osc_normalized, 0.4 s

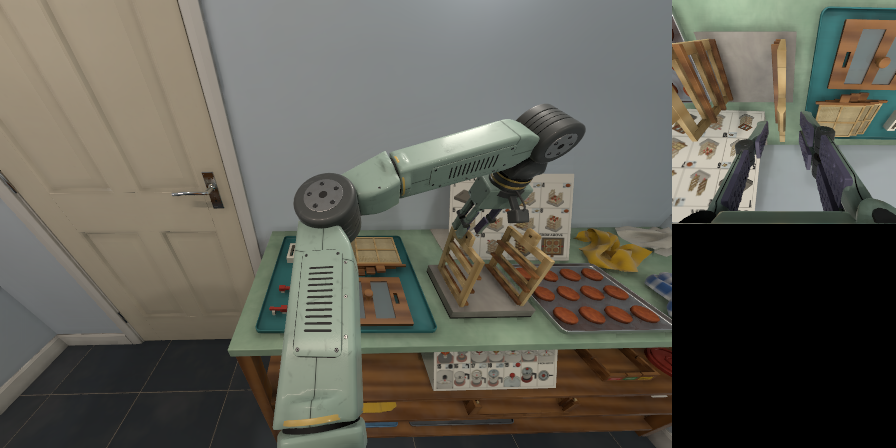R 694 -341 235, 33 -1 -95, 0 100 0, 40. Base. Camera 244 -2 542, 84 -2 -55, -2 -100 0

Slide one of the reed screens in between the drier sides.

[0.245, 0.357, -0.063, 0.001, 0.150, -0.004, 0.34, 0.000, 0.000, 0.000]
